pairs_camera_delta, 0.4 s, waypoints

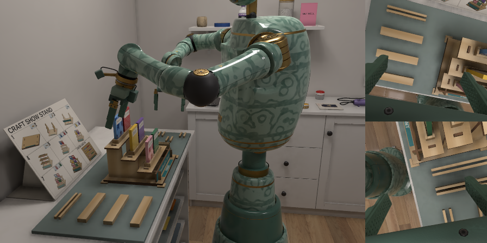R -60 -59 1532, -5 100 -2, -98 -5 17, 110. L -218 -8 1123, -31 89 35, 16 -31 94, 108. Base. Camera 636, -2 -95 -31

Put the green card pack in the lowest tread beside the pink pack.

done
